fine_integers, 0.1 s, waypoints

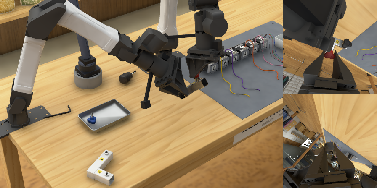R 354 134 97, 42 70 -58, -69 -17 -70, 25. L 346 183 154, 26 -6 -96, -33 93 -15, 29. Camera 1216 -700 986, -63 49 -60, 60 80 2
35369,13390,9745,-18868,11099,-47,2460,34639,18292,15424,-5182,28384,-1515,2861

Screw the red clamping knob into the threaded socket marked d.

35326,13419,9740,-18938,11147,28,1552,34805,18332,15432,-1215,29043,1406,3961
